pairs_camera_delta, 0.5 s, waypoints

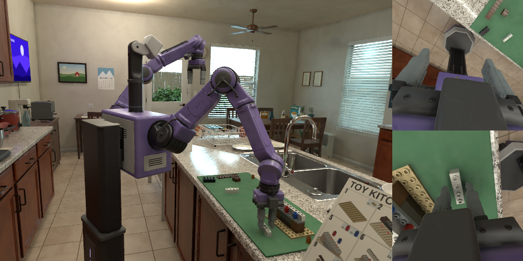R 246 329 937, -3 98 18, -99 0 -17, 28. L 0 -272 1493, -3 98 18, 66 15 -74, 94. Base. Camera 523, 3 -98 -18

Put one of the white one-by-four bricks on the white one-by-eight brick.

R: position x=+0 y=+10 z=+2 rotation rx=-0.1 ry=-0.6 rz=-0.5 | L: position x=+0 y=+0 z=+1
